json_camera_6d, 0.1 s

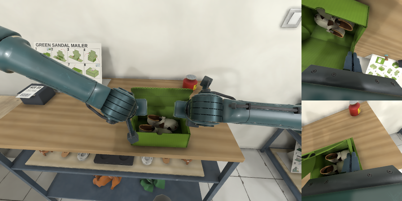R 132 42 499, 7 11 99, 99 12 -8, 3. L -64 33 508, 3 11 99, -100 3 3, 3. Base. Head 4 38. Camera 497, 0 -79 -61
{"right": {"position": [0.132, 0.042, 0.499], "rotation": [0.128, -0.986, 0.103, 0.989, 0.119, -0.083], "gripper": 0.003}, "left": {"position": [-0.064, 0.033, 0.508], "rotation": [0.025, 0.993, -0.112, -0.999, 0.028, 0.029], "gripper": 0.003}, "base": [0.000, 0.000, 0.000], "head": [0.072, 0.659]}

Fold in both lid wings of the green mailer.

{"right": {"position": [0.132, 0.059, 0.502], "rotation": [0.078, -0.997, -0.011, 0.994, 0.078, -0.073], "gripper": 0.003}, "left": {"position": [-0.065, 0.050, 0.510], "rotation": [-0.007, 1.000, 0.006, -0.999, -0.007, 0.046], "gripper": 0.004}, "base": [0.000, 0.000, 0.000], "head": [0.070, 0.659]}
